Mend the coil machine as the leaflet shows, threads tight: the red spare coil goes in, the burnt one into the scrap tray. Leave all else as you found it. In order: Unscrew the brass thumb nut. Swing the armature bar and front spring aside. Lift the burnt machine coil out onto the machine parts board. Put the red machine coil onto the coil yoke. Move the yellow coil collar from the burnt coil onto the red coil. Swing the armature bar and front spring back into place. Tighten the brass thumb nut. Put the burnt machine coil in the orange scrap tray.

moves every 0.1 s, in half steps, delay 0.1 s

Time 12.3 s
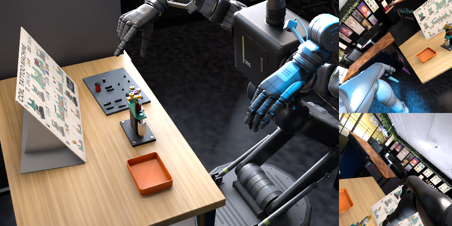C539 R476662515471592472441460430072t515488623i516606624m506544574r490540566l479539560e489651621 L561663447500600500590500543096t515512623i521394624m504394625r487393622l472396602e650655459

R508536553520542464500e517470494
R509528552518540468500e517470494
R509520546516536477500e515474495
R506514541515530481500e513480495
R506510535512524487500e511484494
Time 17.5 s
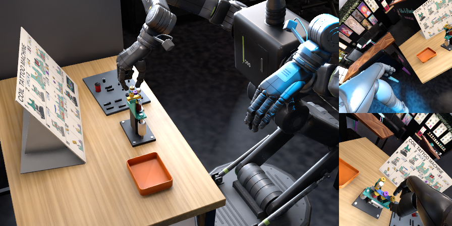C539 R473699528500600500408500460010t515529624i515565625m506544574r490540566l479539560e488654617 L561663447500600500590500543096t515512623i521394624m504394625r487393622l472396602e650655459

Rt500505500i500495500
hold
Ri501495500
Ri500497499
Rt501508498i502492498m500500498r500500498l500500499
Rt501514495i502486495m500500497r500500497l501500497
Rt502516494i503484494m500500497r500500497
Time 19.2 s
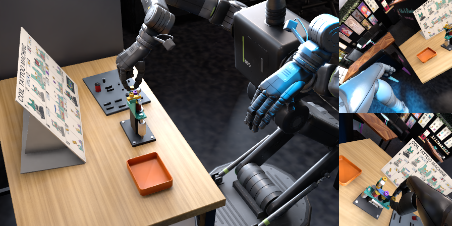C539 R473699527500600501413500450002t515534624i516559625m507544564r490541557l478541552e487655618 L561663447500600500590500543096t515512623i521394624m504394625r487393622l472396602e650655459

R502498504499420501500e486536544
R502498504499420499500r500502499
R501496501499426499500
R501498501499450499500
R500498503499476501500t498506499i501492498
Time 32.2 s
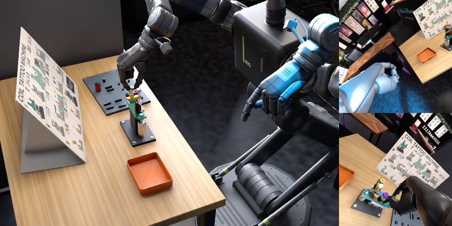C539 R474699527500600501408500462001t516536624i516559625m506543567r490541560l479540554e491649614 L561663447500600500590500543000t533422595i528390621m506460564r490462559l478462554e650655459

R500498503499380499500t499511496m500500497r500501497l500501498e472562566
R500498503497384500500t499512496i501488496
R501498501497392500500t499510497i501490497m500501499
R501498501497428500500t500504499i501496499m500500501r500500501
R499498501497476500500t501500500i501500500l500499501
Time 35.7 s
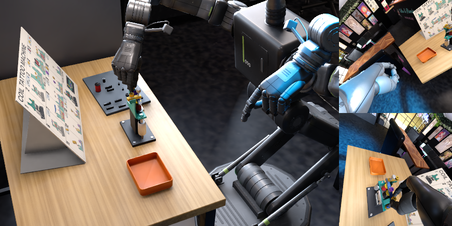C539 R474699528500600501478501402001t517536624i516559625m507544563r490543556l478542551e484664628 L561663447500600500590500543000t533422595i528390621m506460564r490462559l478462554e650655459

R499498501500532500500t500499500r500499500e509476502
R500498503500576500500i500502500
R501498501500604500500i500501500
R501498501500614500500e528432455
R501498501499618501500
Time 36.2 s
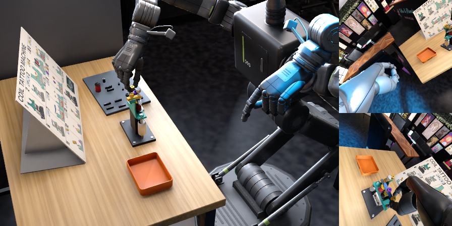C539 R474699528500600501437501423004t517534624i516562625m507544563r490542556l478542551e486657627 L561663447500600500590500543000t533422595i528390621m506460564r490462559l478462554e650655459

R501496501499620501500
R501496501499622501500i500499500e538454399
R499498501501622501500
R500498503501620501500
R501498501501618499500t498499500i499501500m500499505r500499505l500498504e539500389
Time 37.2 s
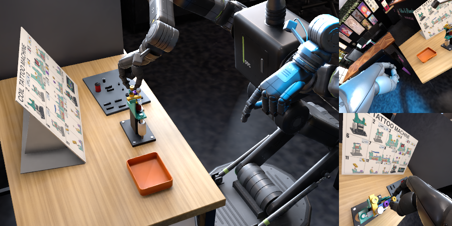C539 R473699527500600500410500543004t515532624i516560625m506543574r490540566l479539560e499645594 L561663447500600500590500543000t533422595i528390621m506460564r490462559l478462554e650655459

R503496503500382500500t501514496i502489496m500500497r500500497
R503496503499380499500r500500497l501500497
R501498501499380499500m500500497r500500497e465536601
R501498501499382499500i502488496m500500497r500500497l501501497
R501496501497384500500m500500497r500500497
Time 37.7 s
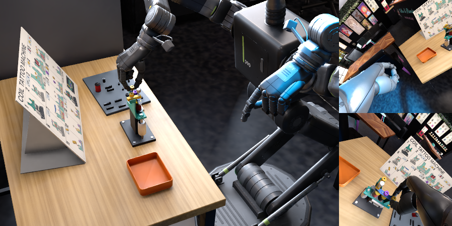C539 R473699528500600501418501443001t516536624i516559625m506544570r490540562l479539556e489651621 L561663447500600500590500543000t533422595i528390621m506460564r490462559l478462554e650655459

R501498501497386500500m500500497r500500497l500500498
R500496503497388500500m500500497r500501497l500500498
R500496503497410500500t500506498i500493498m500500499r500500499l500500499
Rt500501500i500499500m500500502r500500501l500500501
R501498501500504500500t500499500i500501500m500500502
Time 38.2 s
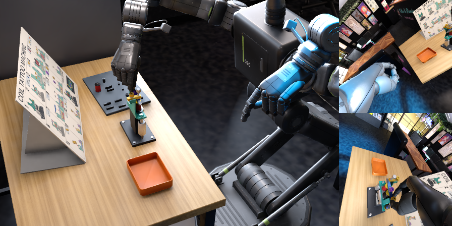C539 R473699527500600500480500402002t516535624i516559625m506544567r490540559l479540553e484665628 L561663447500600500590500543000t533422595i528390621m506460564r490462559l478462554e650655459

R502498504501556501500t500499500i501502500
R503498503501592501500i500502500r500500501
R503498503500612500500i500501500
R500498503500618500500e527436441
R499498501499618501500
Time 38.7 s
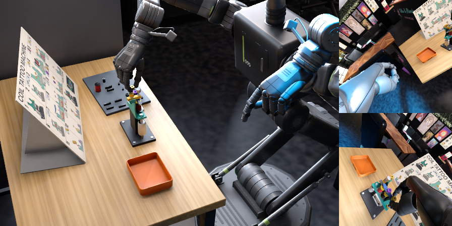C539 R474699527501600501430501429004t516534624i517561625m506544568r490540561l479540555e486657625 L562663447500600500590500543000t533422595i528390621m506460564r490462559l478462554e650655459

R497498503500620503500
R500498503501620501500e538462394
R500498503501620501500i500499500
R500498503501622501500
R502498504500606500500t499502500i499499500m500500506r500500505l500499505e533504405
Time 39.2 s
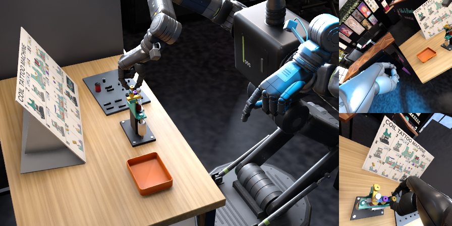C539 R473699527500600500402500519004t516533624i517561625m506544568r490540561l479540555e494646605 L561663447500600500590500543000t533422595i528390621m506460564r490462559l478462554e650655459

R503498503501562499500t500502500
Rt500507498i500495498m500500503r500500503l500500503
R502498504500500500500t501511496i501489496m500500497r500501498l501501498
R502498504500498500500t501508497i501492497r500500497
Rt501508498i501492498m500500497r500500497
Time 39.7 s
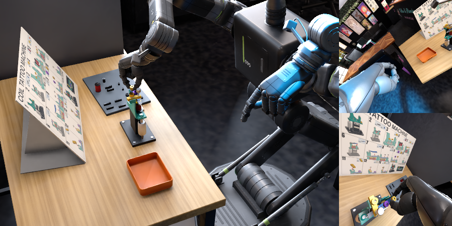C539 R473699527500600500415500553002t515535624i516559624m506544571r490541564l479539558e498647593 L561663447500600500590500543000t533422595i528390621m506460564r490462559l478462554e650655459

Rt500509498m500500497r500500497l501500498
R502498504500498500500t500510497i501491497m500500497l500500498
R502498504500468500500m500500497r500500497l500500498
R502498504500426500500t501511497i502489497m500500497r500500497l500500498
R502498504500394500500t501512496i502488496m500500497l500501498e470496592
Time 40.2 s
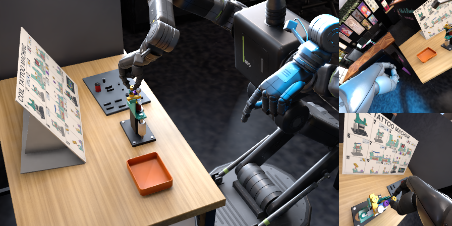C539 R473699527500600501406500535001t516536624i516559625m506544566r491540559l479540554e496646598 L561663447500600500590500543000t533422595i528390621m506460564r490462559l478462554e650655459

R502498504499382499500m500500497r499501498l500501498
R500498503499380499500t500513496m500501498l500501498
R500498503499378499500t499512496m500501498r500501499e465538601
R501498501499378501500r500501499l500501499
R501498501497380500500
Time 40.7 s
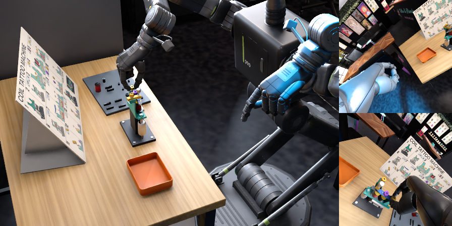C539 R474699527500600501418501442001t516536624i516559625m507545563r490541557l478541551e488652621 L561663447500600500590500543000t533422595i528390621m506460564r490462559l478462554e650655459

R500498503497384500500
R500498503499386499500i502488496r500501499e477564528
R500498503497412500500t500506498i501494498
R500498503497456500500t501500500i500501500r500499500
R500498503499510501500t500499500r500499501
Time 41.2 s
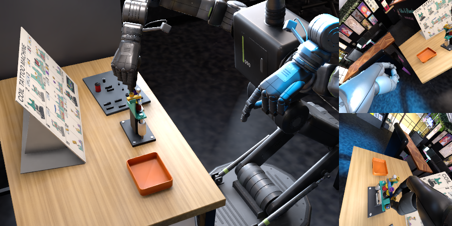C539 R474699527500600500479500402002t516535624i516559625m507545563r490542556l478542551e484664628 L561663447500600500590500543000t533422595i528390621m506460564r490462559l478462554e650656459

R501498501500562500500t500499500i500502500
R501498501500594500500t499499500e520438484
R501498501500610500500
R500496503501618501500
R500498503500620500500e532442418
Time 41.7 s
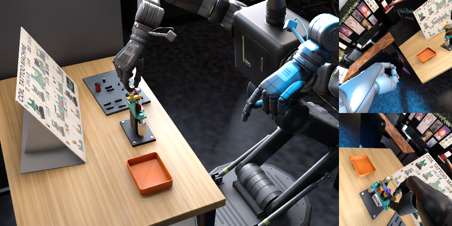C539 R474699527501600501428501430005t516533624i516561625m507545563r490541557l478542551e487656625 L562663447500600500590500543000t533422595i528390621m506460564r490462559l478462554e650655459

R500498503500620503500
R500498503500622503500
R500498503501620501500e539478389
R500498503500620500500t500499500m500500501
R502498504501602501500t500502500i500498500m500499512r500499509l501497508
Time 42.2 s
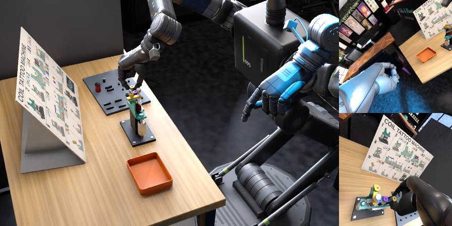C539 R473699527500600499405500530005t515533624i516561625m507545563r490541557l478542551e496646600 L561663447500600500590500543000t533422595i528390621m506460564r490462559l478462554e650655459

R503498503503558500500t499500500
R502498504501502499500i500497500
R502498504501444499500t500502500i500499500e488490546
R502498504500404500500t501507498i501495498m500500498r500500499l500501499
R502498504500384500500t501509498i501494498m500500497r500500497l501500497e468500603
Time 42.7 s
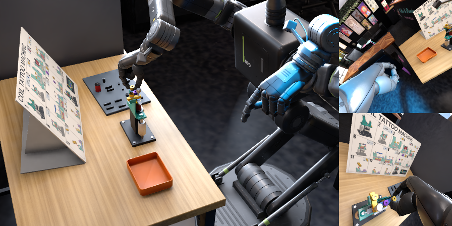C539 R473699527500600501406500534004t515534624i516560625m507544574r490540566l479539559e497646596 L561663447500600500590500543000t533422595i528390621m506460564r490462559l478462554e650655459

R500498503499380499500t501509497i501492497m500500497l501500497
R500496503499380499500t500509497i501491497m500500497r500500497l501500497
R501498501499380499500t500510497i502490497m500500497r500500497e467544595
R501496501499380501500t500511496i502489496m500500497l500500498
R501496501497380500500m500500497r500500497l500500498
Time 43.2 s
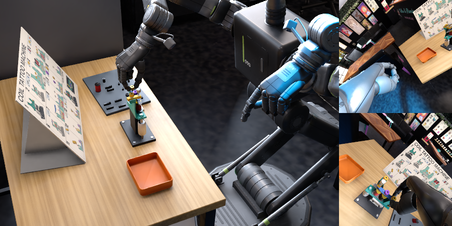C539 R474699527500600501419501441001t516536624i516559625m507544569r490540561l479539555e489651620 L561663447500600500590500543000t533422595i528390621m506460564r490462559l478462554e650655459

R500496503499386499500t500512496i502488496m500500497l500500498
R500496503499398499500t500508498i501492498m500500498
R500496503497438500500t500502499i500498499m500500501r500500501l500500501
R500498503497486500500t501500500i500501500m500500502e499504504
R501498501500544500500t500499500i500502500
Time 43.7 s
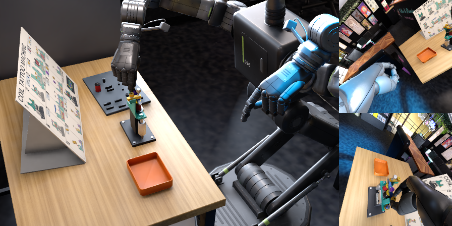C539 R473699527500600500480500402003t516534624i516560625m507544568r491540560l479539554e484665628 L561663447500600500590500543000t533422595i528390621m506460564r490462559l478462554e650655459

R503498503501584501500
R503498503500606500500
R500498503499616501500e527434449
R499498501499618501500
R500498503500620503500e536444411
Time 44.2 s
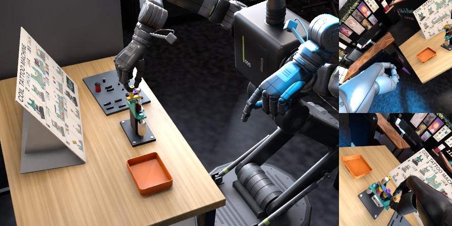C539 R474699527501600500420501439004t515534624i516561625m507544568r491540560l479539554e487654624 L561663447500600500590500543000t533422595i528390621m506460564r490462559l478462554e650655459

R500498503501620501500
R500496503501620501500e540470391
R500498503500620500500
R500498503500614500500t500502500m499499506r500500506l500500505
R503500503501578499500t500499500i500498501
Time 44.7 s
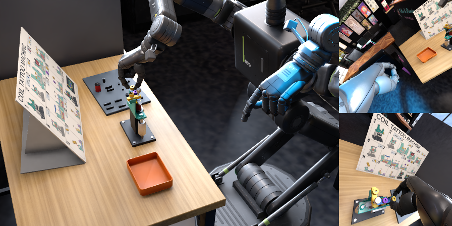C539 R473699527500600499408500540004t515533624i516561625m507544570r491540561l479539555e497646597 L562663447500600500590500543000t533422595i528390621m506460564r490462559l478462554e650655459

R501498501503532500500
Rt500501500i499500500
R502498504500498500500t500506499i500496498m500500499r499500500
Rt501511497i501492496m500500497r500500497l500500498
Rt501508498i501494498l501500497
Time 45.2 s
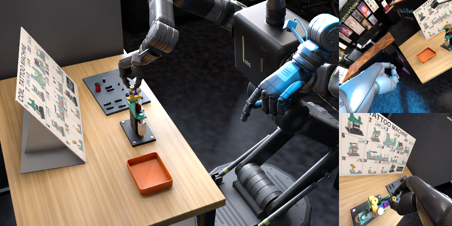C539 R473699527500600500415500553002t515534624i516560625m506543574r490540566l479539559e498646593 L561663447500600500590500543000t533422595i528390621m506460564r490462559l478462554e650655459

Rm500500497r500500497
R500498503500480500500m500500497r500500497l501501497e499490516
R500498503500440500500t500505499i501495499m500500497r500500497
R500498506500402500500m500500497r500500497l500500498
R500498506499384499500m500500497r500501498l500501498e464506605
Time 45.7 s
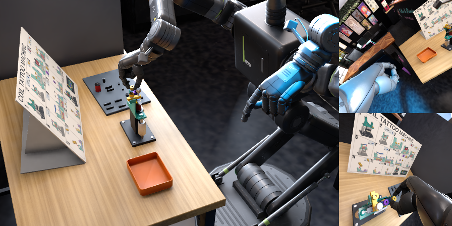C539 R474699527500600501405500532002t515535624i516560625m506544569r490540561l479540555e498645596 L562663447500600500590500543000t533422595i528390621m506460564r490462559l478462554e650655459

R502498504499380499500t500506498m500500497
R501498501499380499500t500508498i501494498m500500497r499501498
R501500501500380500500t499509497i501492497m500500497l500501498e467546592
R500498503499382501500t499510497i501490497m500501498r500501498
R500498503497386500500t500512496i502488496m500501498r500501498
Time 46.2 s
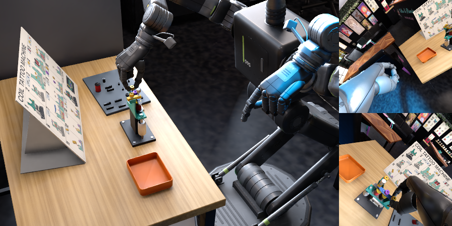C539 R474699528500600501420501440001t516536624i516559625m506544565r490541558l479541552e489651620 L561663447500600500590500543000t533422595i528390621m506460564r490462559l478462554e650655459

R500498503499388499500
R499498501499400499500t500508497i501491497e479560514
R499498501499438499500t500502499i500498499m500500501r500500501
R500498500497486500500t500499500i499501500
R501498501500544500500t500499500i500502500
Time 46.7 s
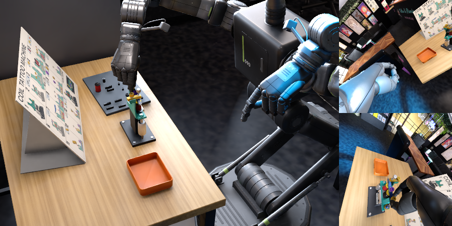C539 R473699527500600501481501402002t516535624i516559625m506545564r490542557l478542551e484664628 L561663447500600500590500543000t533422595i528390621m506460564r490462559l478462554e650655459

R503498503500582500500t500499500i500503500e518446492
R503498503500606500500t500499500
R500498503499616501500
R500498503499620501500m500499500l500500501e534434428
R500498503500620500500t499498500m500498503r500498503l500498504
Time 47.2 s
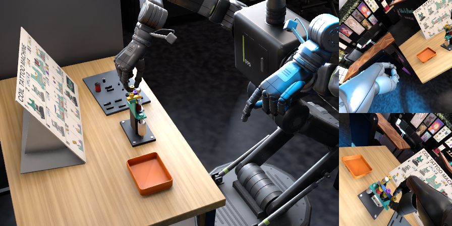C539 R474699527501600500415501447006t516533624i516563625m506545564r490542558l478542552e489650620 L561663447500600500590500543000t533422595i528390621m506460564r490462559l478462554e650655459

R500496503501620501500m500500504r500497504l500499503
R500496503501620501500m500500504r500499506l501497504e539474389
R500498503501620501500t500499500i499500500m500500503l501498503
R501498501501614501500t500502500m500500507r500501504l500499505
R503498503501576499500t500504500i500497501m500500506
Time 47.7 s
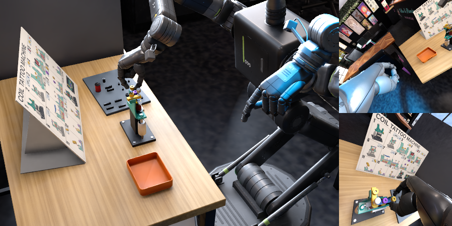C539 R473699527500600500408500540007t515531624i515563625m506543570r490540564l479538558e498645597 L561663447500600500590500543000t533422595i528390621m506460564r490462559l478462554e650655459

R503500503501528499500t500504500r500500502l500501502
R500500506500464500500t500503500i500496500e494490527
R500500506500418500500t500503499i500496499
R500496506500390500500t501508497i501492497m500500497r500500498l500500498
R502496504500380500500t501512496i502490496r500500497l501500497e465510604
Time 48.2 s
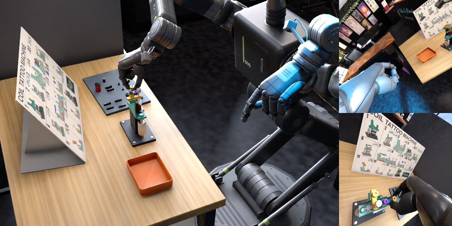C539 R473699528500600500401500514002t516535624i516559625m506544574r490540566l479539559e495645604 L561663447500600500590500543000t533422595i528390621m506460564r490462559l478462554e650655459

R501496501500378500500t501513496i502489496m500500497
R501496501500378500500t500514496i502489496m500500497r500500497l501501497
R501496501499382499500t500513496m500500497r500500497e467552586
R501496501499384499500i502488496m500500497l500500498
R501496501497388500500m500500497r500500497l500500498
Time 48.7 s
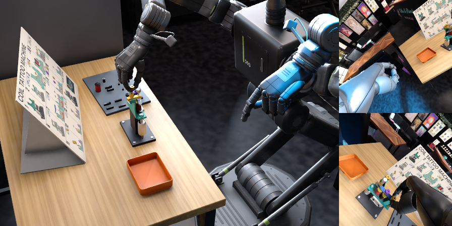C539 R474699528500600502433501426000t516536624i516559625m506544569r490540561l479540555e487654625 L561663447500600500590500543000t533422595i528390621m506460564r490462559l478462554e650655459

R501496501497390500500i502489496
R500496503497418500500t501506498i501494498m500500499r500500499
R500496503499460499500t501500500i500501500m500500502r500500502l500500501
R501496501500516500500t500499500m500500502r500500502
R503498503500566500500t500499500i500502500
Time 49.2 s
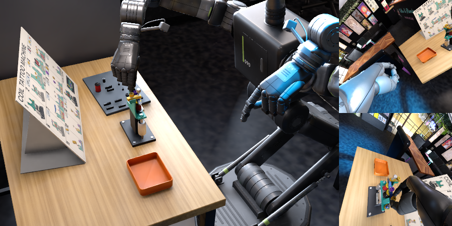C539 R473699528500600501480501402002t516535624i516560625m507544568r491540560l479540554e484664628 L561663447500600500590500543000t533422595i528390621m506460564r490462559l478462554e650655459

R503498503499598501500t500498500i500502500
R501498501499614501500
R499498501500618500500e528436436
R499498501500620500500
R499498504501620501500t499499500i499500500m500500502r500500502l500500502
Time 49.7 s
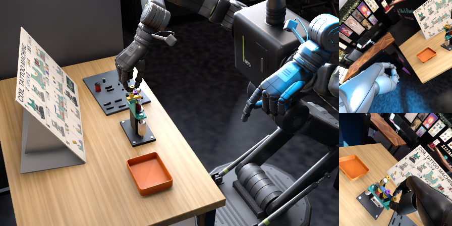C539 R474699527501600500415501447006t516533624i516562625m507544569r491540561l479540555e488653622 L562663447500600500590500543000t533422595i528390621m506460564r490462559l478462554e650655459

R500498503501620501500t499498500m500499503l500499503e538466394
R500498503501620501500i499501500m500499503l500499504
R500496503501620501500m500500502r500500502
R502498504501598501500t500505500i500496500m500501503r499500503
R502500504503554500500t500505500
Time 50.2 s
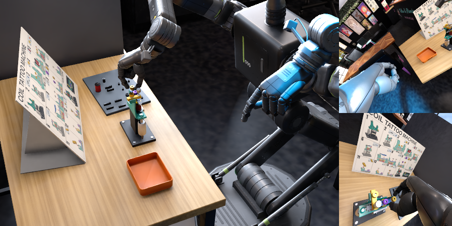C539 R473699527500600499409500540008t515531624i515563625m507543572r491540564l478539559e496646599 L561663447500600500590500543000t533422595i528390621m506460564r490462559l478462554e650655459

R502500504503516500500
Rt500503499i500497499m499500500
R502498504500498500500t501508497i501493497m500500497r500501498l501501498
Rt501510497i501492497r500500497e504494498
Rt501510497i502491497m500500497l501501497
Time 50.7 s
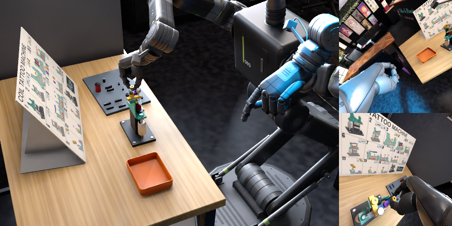C539 R473699527500600500415500553002t515535624i516559625m506544573r490540565l479540558e498647593 L561663447500600500590500543000t533422595i528390621m506460564r490462559l478462554e650655459

Rm500500497r500500497
R502498504500494500500t501510497m500500497r500500497l500500498 L500498506
R502498504500460500500i501491497m500500497l500500498 L494504513506500503500
R502496504500420500500t501511497i501490497m500500497r500500497l500500498 L486514525515500508500
R502496504499390499500m500500497l500501498e468498598 L476526541525500512500
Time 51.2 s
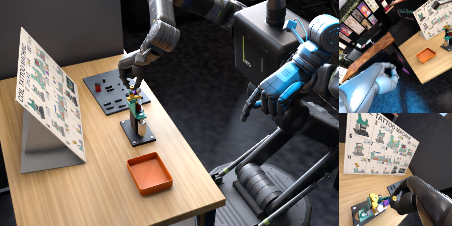C539 R474699527500600501405500531001t516536624i516559625m506544568r490540560l478540554e496646599 L560664449498600504590500543000t533422595i528390621m506460564r490462559l478462554e650656459

R500498503499382499500t500511496i501489496m500500497r500501497l500501498 L470532551532500516500
R500498503499382499500t500512496i502488496m500500497l500501498 L466538555536500517500
R501498501500382500500t499513496i502487496m500500497r500501498l500501498e468538598 L462542557538500518500
R501498501500380500500r500501499 L462544557538502518500
R501498501499380499500m500501498 L463544558538502518500
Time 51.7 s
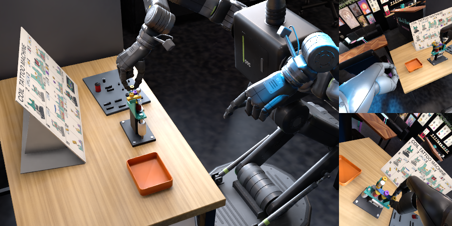C539 R474699527500600502421501439001t516536624i516559625m507544564r490541557l478542551e488652622 L551673462485594532590500543000t533422595i528390621m506460564r490462559l478462554e647670452

R500498503499384499500 L464544557538500518500
R500498503496390499500t500510496i502489496r500501499e478564524 L463540555536500517500
R500498503497422500500t500505498i501495498r500501500 L463540555536500517500
R500498503497466500500t501500500i500501500m500499501r500499500 L463542558538500518500
R501496501500522500500t500499500i500502500r500499500 L464544560538500518500
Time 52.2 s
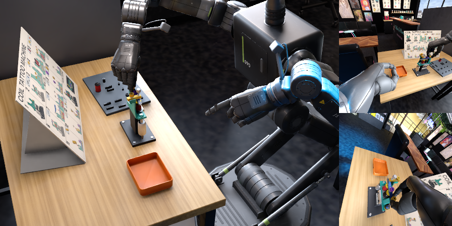C539 R474699528500600500480500402002t516535624i516559625m507545562r490542556l478542551e484664628 L542682475474579556591500542000t533422595i528390621m506460564r490462559l478462554e638693447

R503498503500568500500i500502500 L466542558535500518500
R503498503500600500500t499499500i499502500e523434481 L466542558533500517500
R501498501500614500500t500498500i499503500 L463544558536500517500
R499498501500618500500t500498500 L460548561538502518500
R499498501499620501500r500500501l500500501 L460548561539502519500
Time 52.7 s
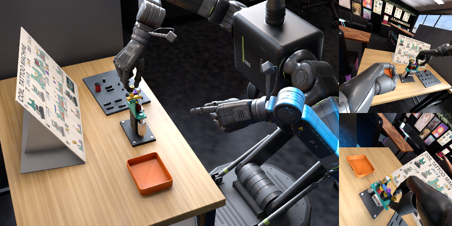C539 R474699527501600500420501440007t515532624i515563625m507544563r490541556l478542551e488652622 L532693490463551578591501542000t533422595i528390621m506460564r490462559l478462554e628724453

R500498503500622503500t500499500i500499500m500499505r500500503l500500503e537452401 L460548564539500519500
R500496503501620501500t500499500i500499500m500499504r500499503l501498505 L462546563538500518500
R502496504501620501500m500498505r500499506l500499503 L462546563538500518500
R502498504501620499500t500499500m499500506l501498504e538498391 L460548564538500518500
R503500503503596500500t500504500i501496500m499501507r500500506l501499504 L459544566538498518500
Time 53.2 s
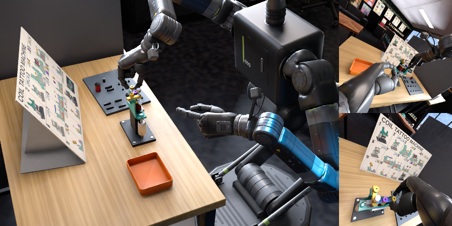C539 R473699527500600499403500524007t515531624i515563625m507542568r490540562l478540555e495645604 L523703504459522588591502542000t533422595i528390621m506460564r490462559l478462554e625743466

R503498503503550500500 L461538567538500518500
R503500503500488500500i501496500 L463532567536500517500
R500498506500432500500t500503499i500497499m501500500 L466526567532500516500
R502498504500396500500t501507497i501492497m500500497r500501498l500500498e470494589 L466518567523498510500
R502498504500384500500t500510497i501491497r500500497 L466512567e468532565
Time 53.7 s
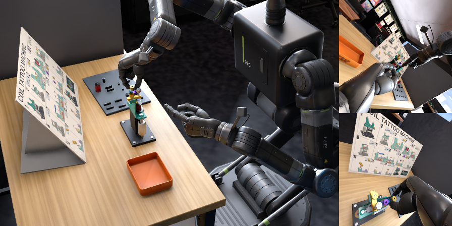C539 R473699527500600500404500529003t516534624i516560625m506544574r490540566l479539559e497646597 L514710519458489590590502543000t533422595i528390621m506460564r490462559l478462554e621760488

R501498501500382500500t500511497i501491497m500500497l501500497 L466506567e459524554
R501498501499380499500t500511496i502489496m500500497r500500497 L466502567e454522550
R501496501499380499500t500511496m500500497r500500497l501501498 L468496568e453518552
R501496501499382499500t500512496i502487496m500500497r500500497l500500498 L471492568e455510537
R501496501499384501500m500500497r500500497l500500498 L474490561e463504517
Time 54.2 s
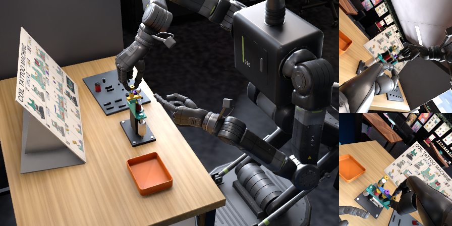C539 R473699528501600501427501432000t516536624i516559625m506544569r490540561l479540555e488653623 L505711536458486589590502543000t533422595i528390621m506460564r490462559l478462554e609767504

R501496501497386500500m500500497r500500497l500500498 L480492549e472498501
R501496501497404500500t500508498i502491497m500500499r500500499 L487492535e479498497
R501496501499442499500t500501499i501498499m500500501r500500501l500500501 L495494520e489498498
R503498500499492499500t500499500i500501500m500500502 L500496508e494500497
R503498500500546500500t500498500i500501500 Le499500499
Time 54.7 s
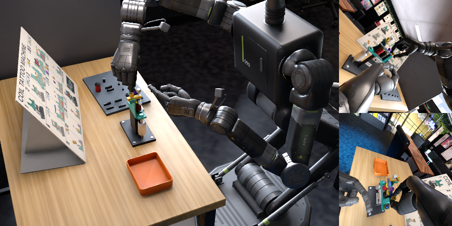C539 R473699528500600501480501402002t516536624i516560625m506544567r491540560l479540554e484663628 L501710544457487589590502543000t533422595i528390621m506460564r490462559l478462554e605766504

R503498500500586500500i500501500
R503496500500608500500t500499500
R503498500500618500500
R501498499499618501500e532438426
R501498499500620503500
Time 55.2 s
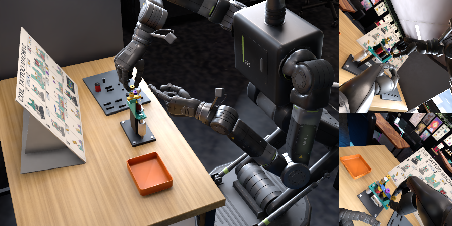C539 R474699528501600500419501441004t516534624i516562625m506544568r491540560l479540555e488653624 L501709544457486589590502543000t533422595i528390621m506460564r490462559l478462554e605767504

R501496499501620501500
R503496500501620501500r500500501e539476389
R503498500500620500500
R503498500500612500500t499499500i499498500m500499506r499500505l500499505
R504498501501574499500t499501500 L501498501
